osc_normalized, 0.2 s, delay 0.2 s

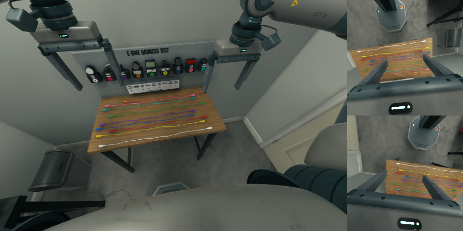R 452 -262 399, 0 0 -100, 0 100 0, 128. L 491 180 448, 0 0 -100, 0 100 0, 128. Base. Camera 129 -13 703, 58 -10 -81, -17 -99 0

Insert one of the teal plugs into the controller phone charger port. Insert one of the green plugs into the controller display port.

[-0.001, -0.001, -0.045, 0.000, 0.000, 0.000, -1.00, 0.001, -0.001, -0.045, 0.000, 0.000, 0.000, -1.00, 0.000, 0.000, 0.000]
